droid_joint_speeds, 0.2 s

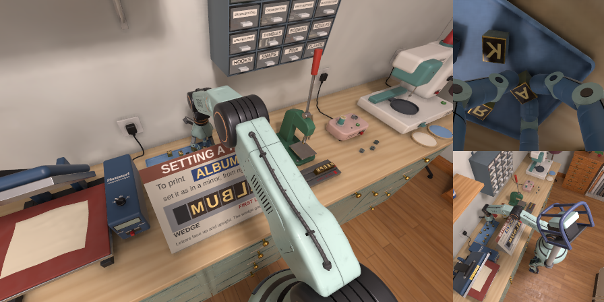R joints 1 63 52 0 60 87, 673 -7 888, 1 0 -100, 4 -100 0, 16, tips 0 -19 146, 9 5 145, -15 10 146. Torso joints 318. Base. Head -25 47. Camera 40 176 1570, 61 -29 -74, -42 -91 0

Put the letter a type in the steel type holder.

[0.00, -0.04, 0.01, 0.00, 0.02, 0.00, 1.00, 0.000, -0.014, 0.003, 0.018, 0.009, 0.006, -0.017, 0.008, 0.005, 0.000, 0.000, 0.000, 0.00, 0.00, 0.00]
